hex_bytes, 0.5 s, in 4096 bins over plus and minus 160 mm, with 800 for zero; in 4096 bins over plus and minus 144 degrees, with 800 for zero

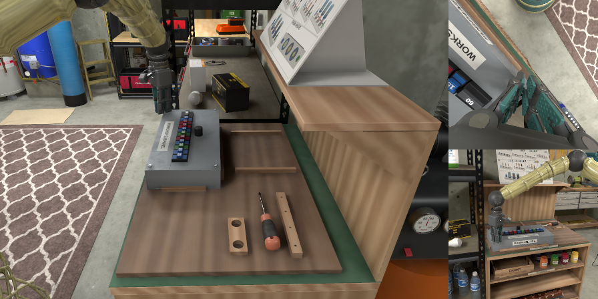R -216 462 1089, 0 100 0, -58 0 81, 8. Camera 558, 0 50 86, 100 -1 0

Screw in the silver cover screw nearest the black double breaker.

7CE88C8007FE7FBA2AFFF
